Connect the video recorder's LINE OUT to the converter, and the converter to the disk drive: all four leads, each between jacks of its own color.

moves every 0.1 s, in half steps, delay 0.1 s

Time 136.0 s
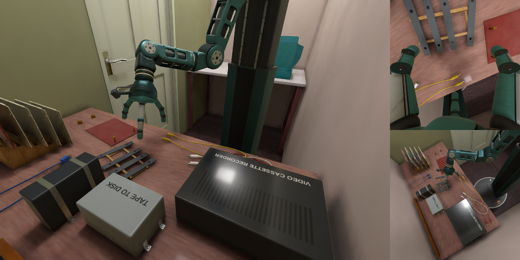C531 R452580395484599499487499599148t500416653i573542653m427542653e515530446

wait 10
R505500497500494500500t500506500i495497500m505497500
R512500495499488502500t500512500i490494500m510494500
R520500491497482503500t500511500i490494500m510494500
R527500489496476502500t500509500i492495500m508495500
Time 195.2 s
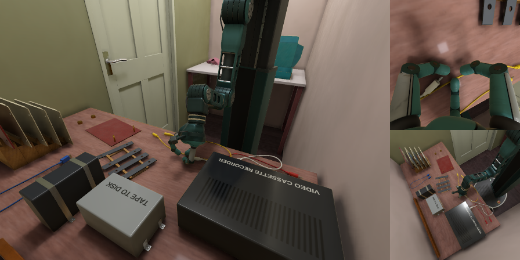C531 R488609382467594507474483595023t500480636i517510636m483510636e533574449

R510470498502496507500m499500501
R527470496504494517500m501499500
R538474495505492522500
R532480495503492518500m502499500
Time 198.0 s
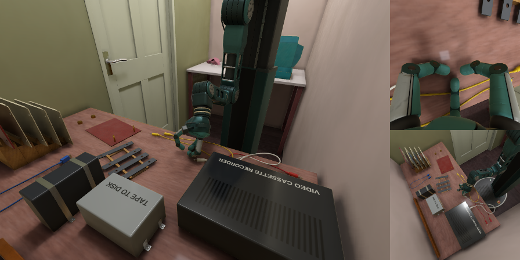C531 R492607389461592491461492592023t500480636i517510637m483510637e541575462

R514470486500494503500
R529470474503488505500
R542480465505482509500
R547492461505480512500
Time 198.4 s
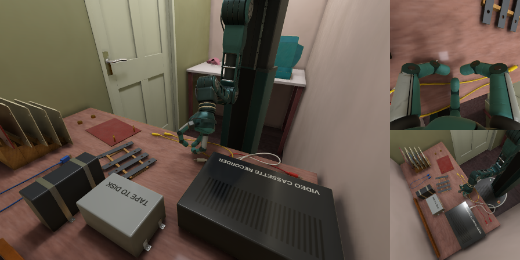C531 R497602384458590489453488588023t500480636i517510637m483510637e540575460

R548496464505480512500
R544496469504482511500
R532498477504488508500
R518498484502492504500
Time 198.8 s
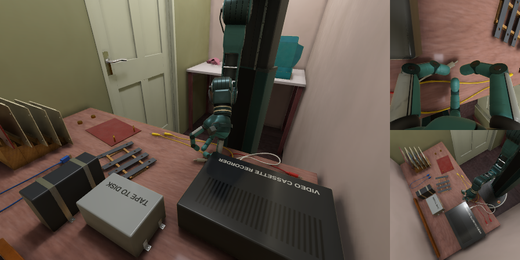C531 R507601377451586487444480580023t500480636i517510637m483510637e539575457

R509500492502494501500
R505500497
hold
hold
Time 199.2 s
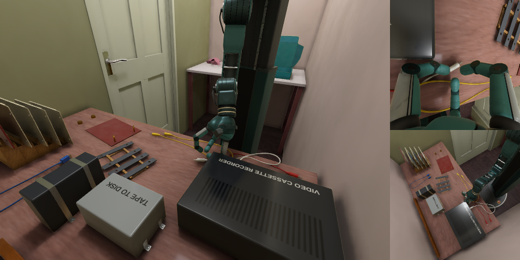C531 R508601376451586486442480579023t500480636i517510637m483510637e539575456

hold
R496508499505500497500
R490516500514502493500
R486524501519502490500
R486528501517502488500
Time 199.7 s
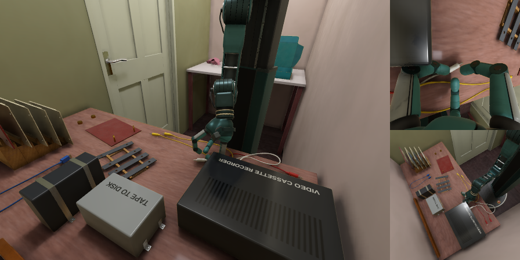C531 R506604376455589494442476578023t500480636i517510637m483510637e538575452

R490526502512502492500
R497522503505500497500
R501520506
R500516503
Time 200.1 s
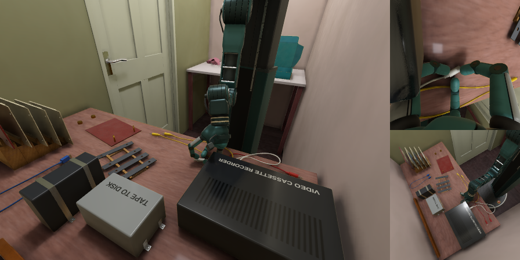C531 R505609377459591500441474576023t500480636i517510637m483510637e537574450

R500508500
R499508502
Rt500499501
Rt500504501i496498500m504497500
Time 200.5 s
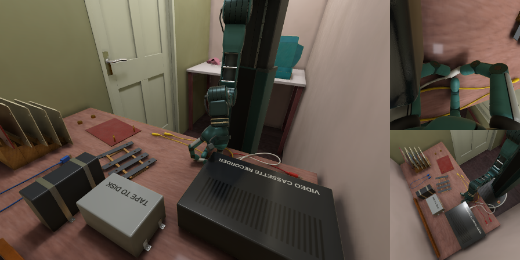C531 R505610377459591499441475577022t500481636i517510636m483510637e537574451

hold
Rt500501500i498499500m502499499
Rt500501499i496498499m503498498
Rt500503498i494497497m505497496
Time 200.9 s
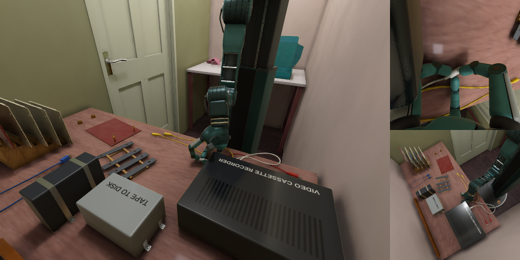C531 R505610377459591499441474577015t500484636i514508635m487508636e537574450

Rt500505498i493496497m507496496
Rt500504498
Rt500504498
Rt500505498m506496496
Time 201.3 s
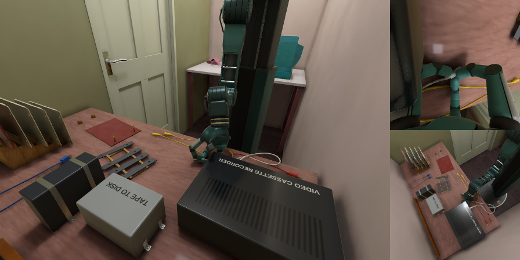C531 R505610377459591499441474577009t500485636i508505631m488507636e537574451

Rt500504498
Ri500500502m505497497
Rt500503499i501501503
Rt500502499m504498498
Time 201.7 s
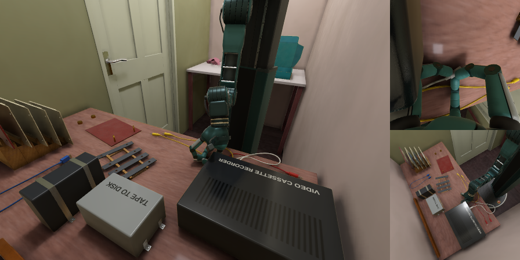C531 R505610377459591499441474577008t500486636i508505631m488507636e537574450

Ri502501503m503498498
Rt500502499
Ri503502504m502499499
Rt500501500
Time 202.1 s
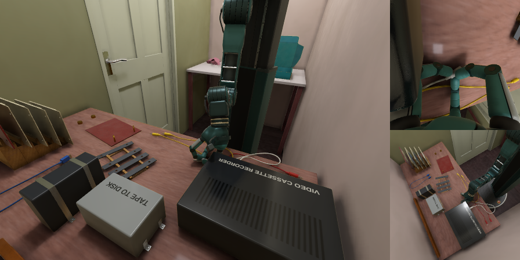C531 R505610377459591499441474577009t500485636i509505632m488507636e537574450

hold
R495500512503502503500t500503499i499500502m505497497
R490492525508506506500t500506496i496497499m509495494
R478480542513512513500t500509494i493496496m512493491
R470466555516516518500t500508495i495497497m510494493
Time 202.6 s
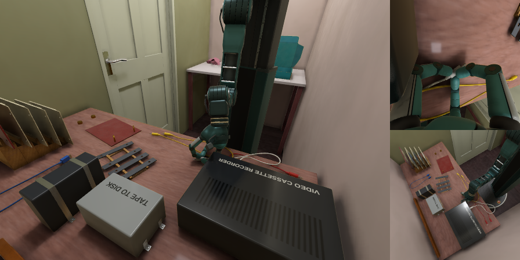C531 R503609381456590504445469577008t500485637i508504632m488507637e537575452

R462464572521518522500t500507496i499499500m508495494
R455466582523516522500i500500501m509495493
R450470589523514522500t500508495i499499501m510494492
R449474590522512521500t500509494i498499500m511493491
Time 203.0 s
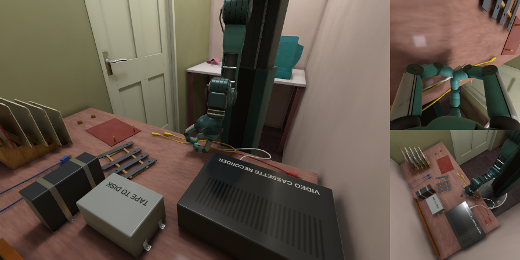C531 R494601398444580523460450577005t500486637i504502630m488507637e538575455

R448478592520510519500
R448478592520508519500
R448478592520508517500
R448480592519506515500
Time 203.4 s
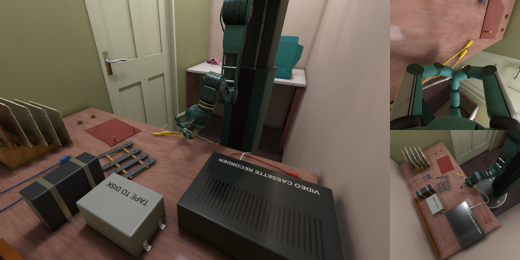C531 R481595421435565540475433570004t500486637i503502629m488507637e541575462

R448480592516502516500
R448482592513502516500
R453482583511500515500
R460482571511498512500
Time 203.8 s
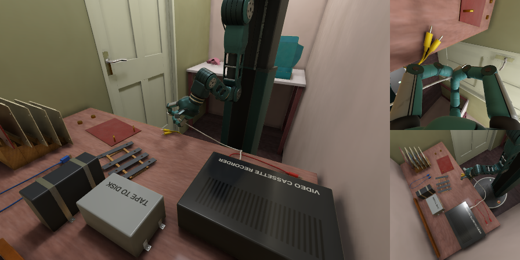C531 R471591439431555546483425564004t500486637i503502629m488507637e548574469

R467478546510498510500
R475470518507496511500
R487464484502492510500t500507495i502501502m510494492
R501464452501488508500t500506495i503502503m508495493
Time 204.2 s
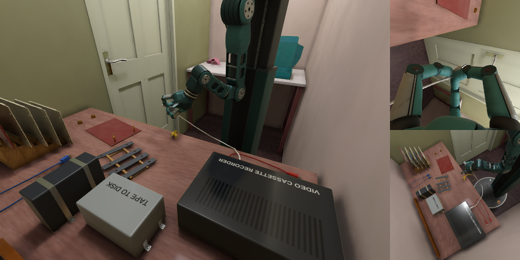C531 R464584445424546546487420559004t500486637i503502629m488507637e549574468

R515468425499486507500m508495493
R528474409498482506500i502501503m508495493
R533478403496480505500i501501502m509495493
R533482400495478503500t500507495i499500501m510494492
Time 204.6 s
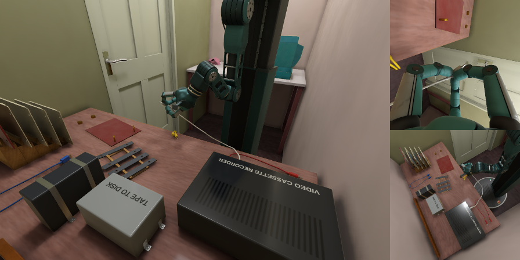C531 R468578429418543537484420558005t500486637i505503630m488507637e542575464

R533484400493476502500t500508494i498499500m511493491
R533488400492476501500t500509494
R531496399491474498500i498499500m512493490
R528502396493472496500
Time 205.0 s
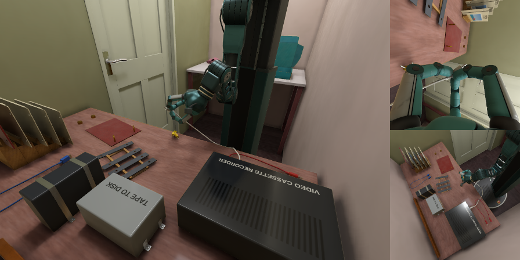C531 R476575406412543520475423559004t500486637i504502630m488507637e539575455

R527510398492472494500
R524518398494472492500
R519526399493470489500
R512534401493468486500
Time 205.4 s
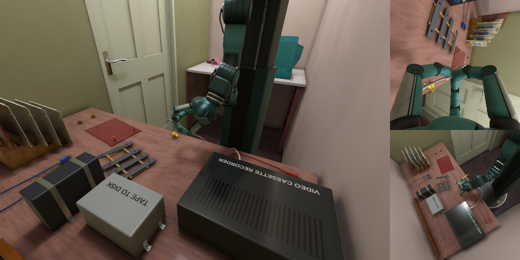C531 R482578383412548499460427555004t500486637i503502629m488507637e537574446

R501540405493466484500
R488542405493462484500
R477546408492458481500
R470548413491456477500
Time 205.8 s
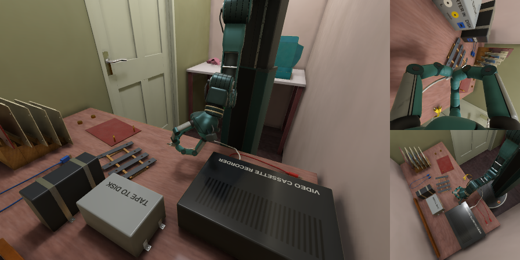C531 R481587361422557474438435545004t500486637i503502629m488507637e533572439

R465546422489454475500
R464542434488454474500
R465534448489458475500
R469526462489462478500
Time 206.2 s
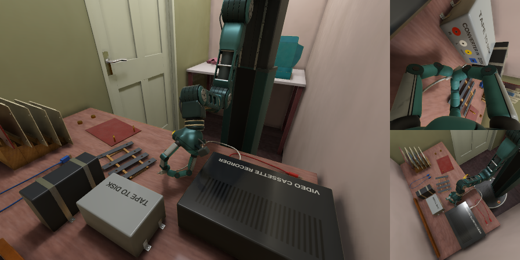C531 R475597344446566448416452525004t500486637i503502629m488507637e522568432

R479518475491470482500i500501502m512492490
R487510487495480488500t500507495i502502503m509493492
R494504492498490493500t500506496i503502504m508494493
R498502496500496497500m508494493
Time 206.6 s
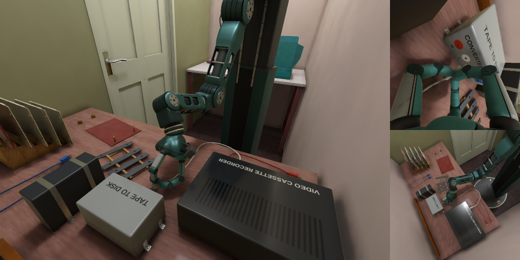C531 R472601338466568435408463509004t500486637i504502630m488507637e515565429

R498500499500498500500i502502503m508494493
Rt500506495i501501502m508494493
hold
hold
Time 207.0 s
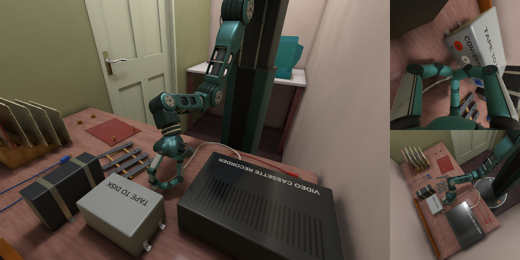C531 R472601338467568435407463508005t500486637i505503630m488507637e515565428

R500500500
hold
hold
hold
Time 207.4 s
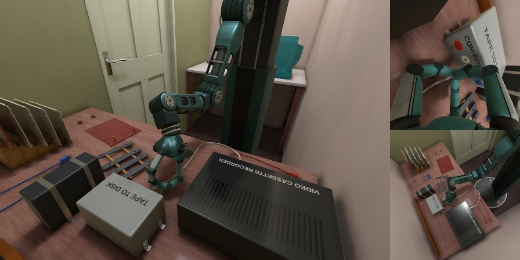C531 R472601338467568435407463508005t500486637i505503630m488507637e515565428

R498502496505498497500
R498504490509498495500
R496504489511498493500
R498504490509498495500
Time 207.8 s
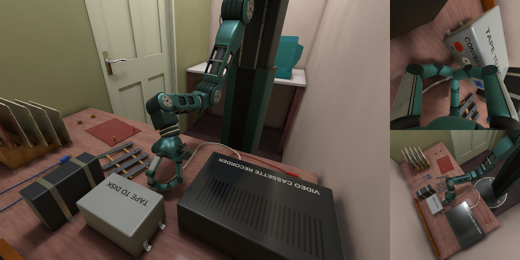C531 R471602336471573439406466505005t500486637i505503630m488507637e512562425

R495502493
R495504496
R494504498
R495504496
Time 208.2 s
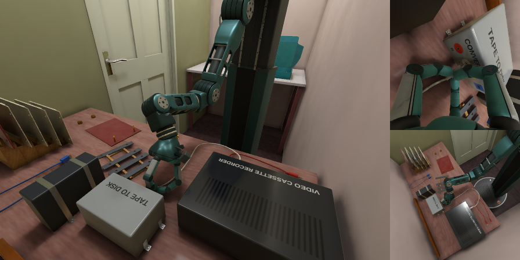C531 R470602335471574440406467504005t500486637i505503630m488507637e511560423

R497498495
R498492496
R500492497
R500494497
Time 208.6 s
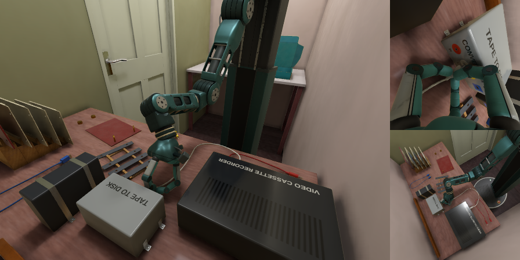C531 R470602335471574440406467504006t500486636i505503631m488507637e510560422

Rt500507495i499500500m509494492
R498498499499500502500t500508495i497499499m510493491
Rt500509494i496499498m512493490
Ri497499499
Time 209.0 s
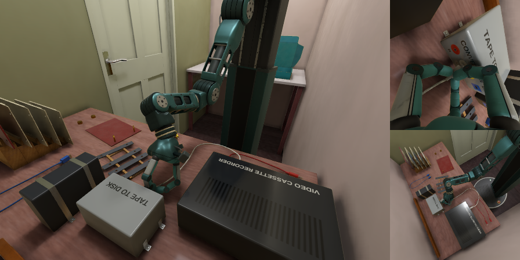C531 R470601335471574439406466504004t500486637i503502629m488507637e510560422

Ri498500500
Ri499501501
hold
Ri499500500m512492489
R500494497496500502500t500510493i498500500m513492489
R498490496492500504500i498500500m513492488
R497490495488500505500i498500500m513492489
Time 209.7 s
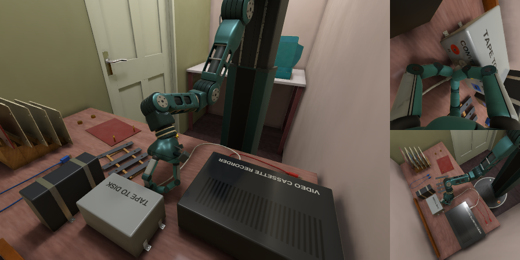C531 R470600334470572438406465505004t500486637i503502629m488507637e511561423

R498492493488500505500
R496494492
R496496492500500500500
R496496492
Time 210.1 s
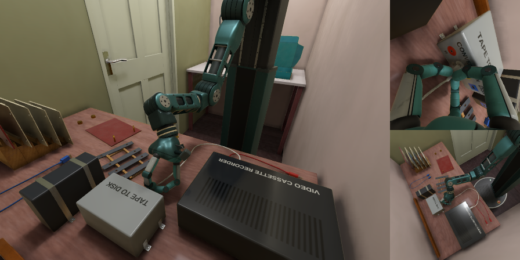C531 R469600334468569435407464507004t500486637i503502629m488507637e512561424

R496496492i498500500m513491488
R496498492500500500500
hold
hold
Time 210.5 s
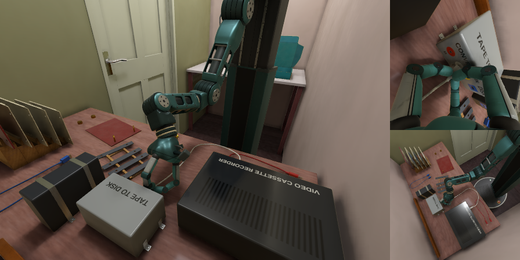C531 R469599333468569435407464507004t500486637i503502629m488507637e511561423

hold
Ri499500501m513491488
Ri499501501m513491488
R498498496t500506496i499500500m508495493
R498500499t500501500m501499500
Rt500499500i501500500m499500500
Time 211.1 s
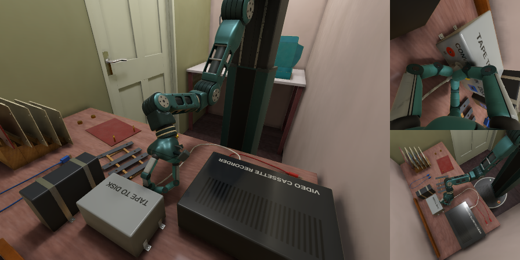C531 R469599333468569435407464507004t500486637i503502629m488507638e511561423

Rt500498500i502501500m498501500
R502502501496500502500t500497500i503502500m498501500
R505504509488502505500t500497500m497501500
R509504515484502507500i502501501
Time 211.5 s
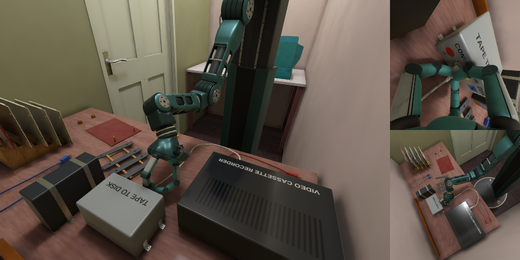C531 R469600333467566432408462509010t500483637i505503629m486508638e513563426

R509504515482502509500i502501501
R505502509486502507500t500507499i503502507m506497499
R503502505493502502500
Rt500506500
